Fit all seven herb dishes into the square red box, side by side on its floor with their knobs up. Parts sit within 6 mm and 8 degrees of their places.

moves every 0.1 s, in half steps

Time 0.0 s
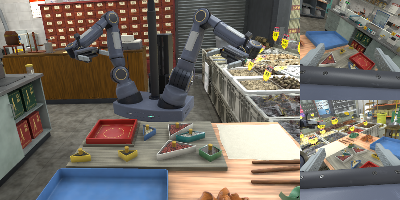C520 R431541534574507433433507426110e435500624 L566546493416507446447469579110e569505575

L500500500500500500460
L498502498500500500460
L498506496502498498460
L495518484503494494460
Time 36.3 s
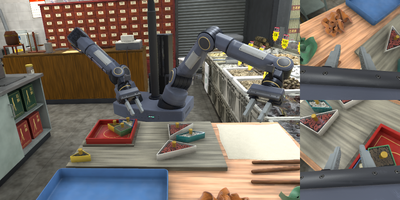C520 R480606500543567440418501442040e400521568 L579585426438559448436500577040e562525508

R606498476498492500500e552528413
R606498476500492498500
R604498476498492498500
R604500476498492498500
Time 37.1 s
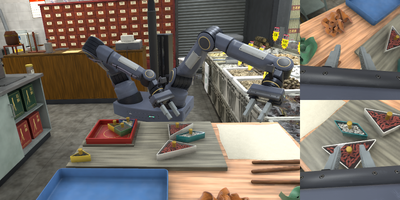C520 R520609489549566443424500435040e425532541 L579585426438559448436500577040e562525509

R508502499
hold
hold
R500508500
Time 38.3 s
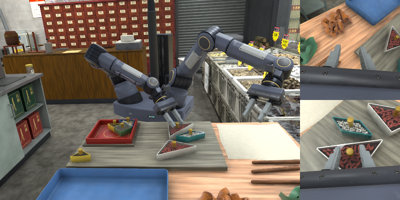C520 R523617486550566443424500434040e428539535 L579584426438559448436500577040e562525509

R500498502
hold
hold
hold
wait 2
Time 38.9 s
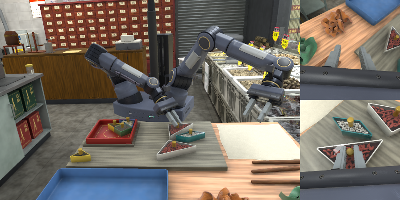C520 R524617486549566443424500434016e428539535 L579584426438559448436500577040e562525509

R498490502
R498480502
R492456503500502500500
R482434500500506500500
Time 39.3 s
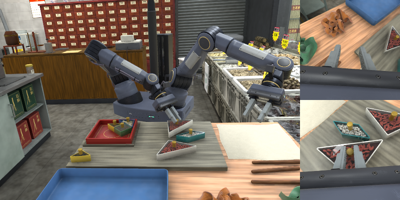C520 R522610486549566443424500435016e428535538 L579585426438559448436500577040e562525509

R459428496498512500500e476452542
R435438492498520500500
R410456486500528500500
R400480485500532500500
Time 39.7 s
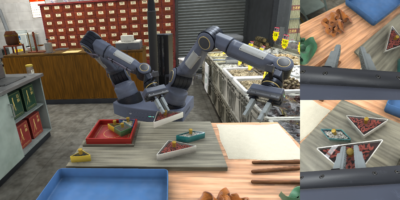C520 R507599484538566435414500449016e421525548 L579584426438559448436500577040e562525509

R394494484500532500500
R394498486500532500500
R394498486500534500500
R396498485500534500500
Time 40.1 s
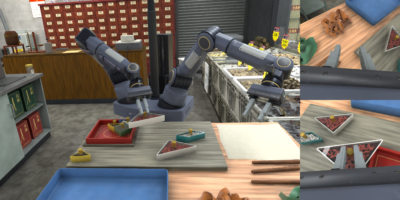C520 R484599480521566428404500472016e413522556 L579584426438559448436500577040e562525508

R396498485500534500500
R394498486500534500500
R396500485498532500500
R396504485498532502500e476502518
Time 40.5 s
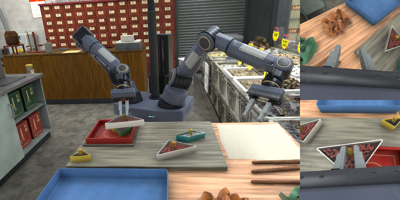C520 R461599477503566424400500497016e408520563 L579584426438559448436500577040e562525508

R409510488500528500500e479508508
R423518491500524500500
R449522495500516500500
R474524498500508500500
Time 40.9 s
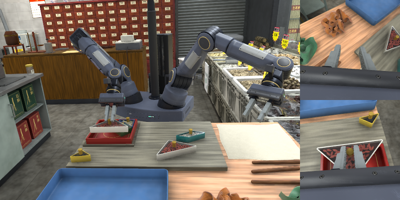C520 R447604475491566425401500512016e404521563 L579584426438559448436500577040e562525508

R490516501
R496508504500502500500
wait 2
R500498502
hold
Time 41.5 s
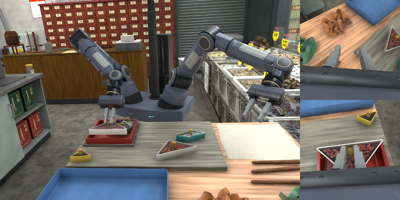C520 R446606475490566426401500513016e404523562 L579584426438559448436500577040e562525508

hold
R500502502
R500506502
R500514502
R498518504
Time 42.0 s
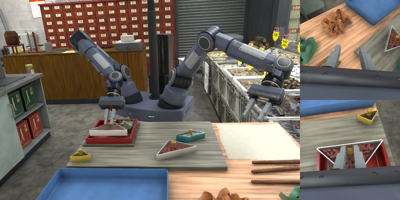C520 R446608475490566426401500513016e404524561 L579584426438559448436500577040e562525508

R498522504
R500524502
R500522502
R498518502
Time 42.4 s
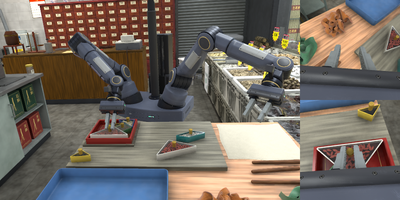C520 R446612475490566426401500513016e403527557 L579584426438559448436500577040e562525508

R498512502
R498506502
hold
hold
R500500504500500500525
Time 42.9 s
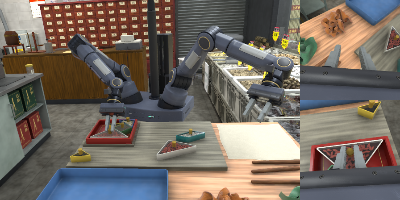C520 R446615475490566425401500513016e402528556 L579584426438559448436500577040e562525508

hold
hold
hold
hold
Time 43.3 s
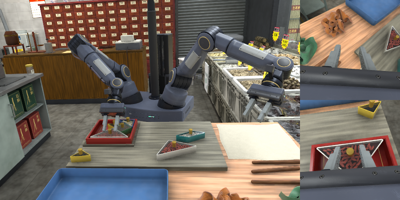C520 R446615475490566425401500513041e403528556 L579584426438559448436500577040e562525508

R498498502
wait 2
R498492502
R498482502
R498466498
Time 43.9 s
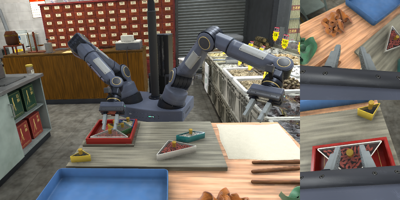C520 R446614475490566426401500513041e403527557 L579584426438559448436500577040e562525508

R493456489498504500500
R479464472498510500500
R466476453500516500500
R454490436500522500500
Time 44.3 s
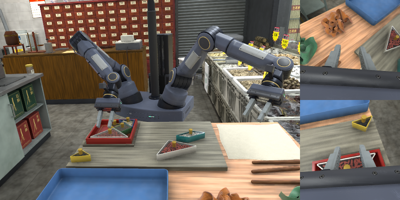C520 R440606466483566426403500522041e404525558 L579584426438559448436500577040e562525508

R447496423498528500500
R444500419498528500500
R445500421498528500500
R452506432498524502500
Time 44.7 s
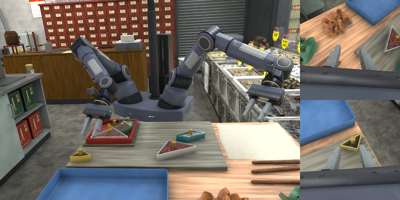C520 R428607449468565431409500542041e408532549 L579584426438559448436500577040e562525508

R461512445498520502500
R475510466498512500500
R486508483498506500500
hold
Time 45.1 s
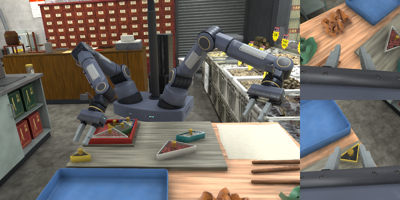C520 R424609442462565434413500549041e410538543 L579584426438559448436500577040e562525509

hold
hold
hold
R498508498
R496516496
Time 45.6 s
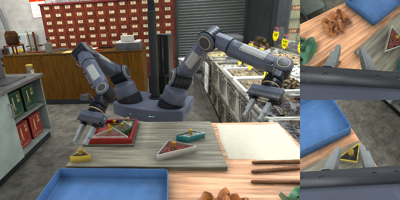C520 R424610441462564433413500549041e411538542 L579584426438559448436500577040e562525509

R493524495
R493526493
R493524493
R496516496500500500460
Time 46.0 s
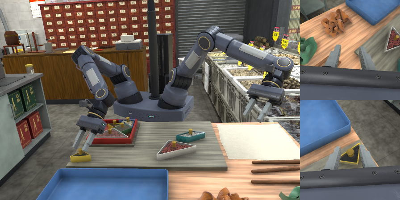C520 R423615439462564433413500549041e411542540 L579584426438559448436500577040e562525509

R498510500
R498504500
hold
hold
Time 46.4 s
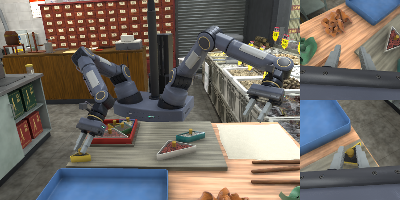C520 R422617439462564434413500549018e411543539 L579584426438559448436500577040e562525509

hold
hold
R498488502
R500476504e494496505
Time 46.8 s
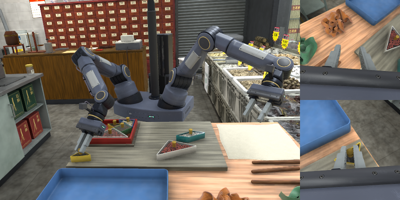C520 R422616439462565434413500549014e411543539 L579584426438559448436500577040e562525509

R503450506500498500500
R507430509500492500500
R518426518500482500500
R529442528500474500500
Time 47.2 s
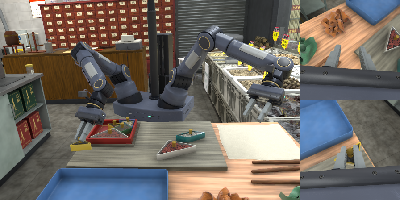C520 R424605440465565432411500545014e408536545 L579584426438559448436500577040e562525508

R533464531500468500500
R539484535500464498500
R539496537500462498500
R539498537500462500500
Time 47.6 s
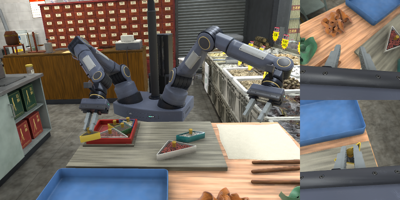C520 R433599448486565425402500518014e403530554 L579584426438559448436500577040e562525508

R539498537500462500500
R540498539500462500500
R538498539500462500500
R540500539500462498500
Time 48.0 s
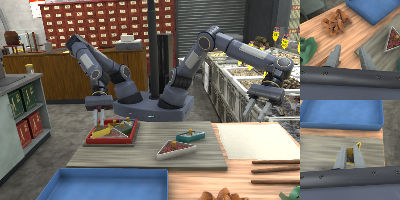C520 R442599456508565424401499489014e398528560 L579584426438559448436500577040e562525508

R539500537500462498500
R539498537500462500500
R540500539500462500500e459530512
R540500539500462500500
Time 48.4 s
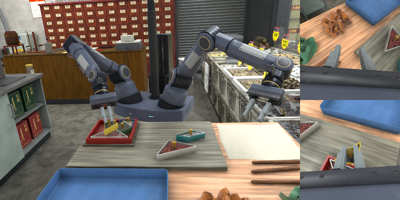C520 R451599463529565430408500462014e392531564 L579584426438559448436500577040e562525508

R540500541500460500500
R540502539500462500500
R538510539500462500500
R538516539500462500500
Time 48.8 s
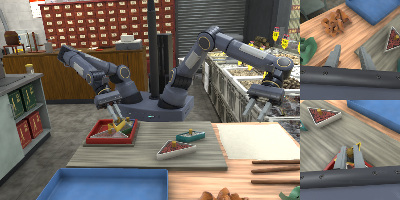C520 R460600471548565441422500437014e382544564 L579584426438559448436500577040e562525508

R535522535498464500500
R531526529498470500500
R518520520500482500500
R509510513500490500500
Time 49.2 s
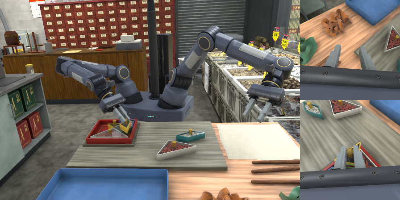C520 R466605477560565452438500422014e377556561 L579584426438559448436500577040e562525508

hold
hold
hold
R498502502
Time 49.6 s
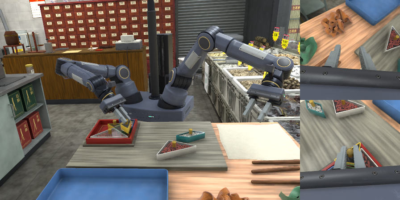C520 R467606478561564454439500421014e377557561 L579584426438559448436500577040e562525508

R498508500
R500514502
R500518502
R500524502
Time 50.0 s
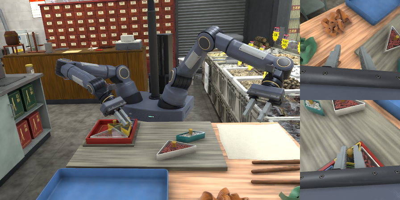C520 R467609477561565454439500421014e377558560 L579584426438559448436500577040e562525508

R498526502
R498524504
R498520504
R500514502
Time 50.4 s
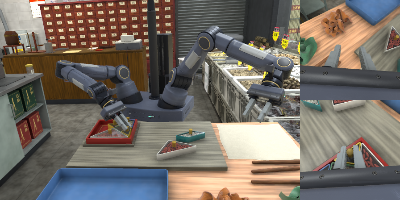C520 R467615478561565454439500421014e377561559 L579584426438559448436500577040e562525508

R500508502
hold
hold
R498500502500500502526
hold
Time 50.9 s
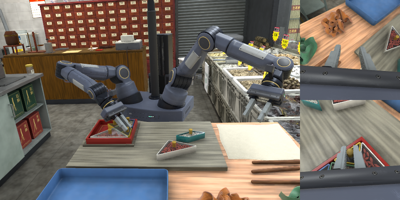C520 R467615477560565453439500421014e377561559 L579584426438559448436500577040e562525508

hold
hold
hold
hold
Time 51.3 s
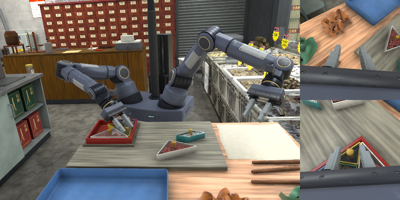C520 R467615477560565454439500421040e377561559 L579584426438559448436500577040e562525508

hold
hold
R498490502
R500480502
R506466503
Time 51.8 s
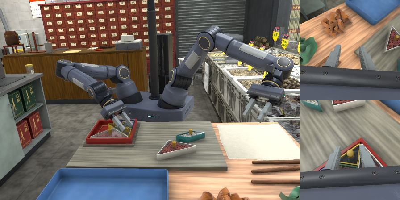C520 R467613477560565454439500421040e377560559 L579584426438559448436500577040e562525508

R518456502500498500500
R544462498500492500500
R568478496500490500500
R590492494500488500500
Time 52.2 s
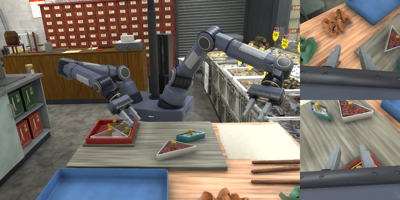C520 R476606477562565457443500418040e382557554 L579584426438559448436500577040e562525508

R600496495500486500500
R604498495500484500500
R604498495500484500500
R604498495500486500500
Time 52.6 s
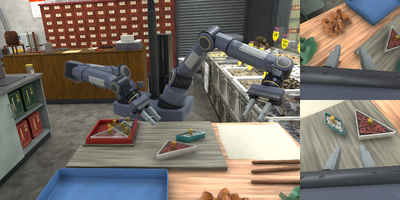C520 R502606474567566465454500411040e396558541 L579584426438559448436500577040e562525508

R602498495500486500500
R602502495500486502500
R602504495500486500500
R590508496500488500500
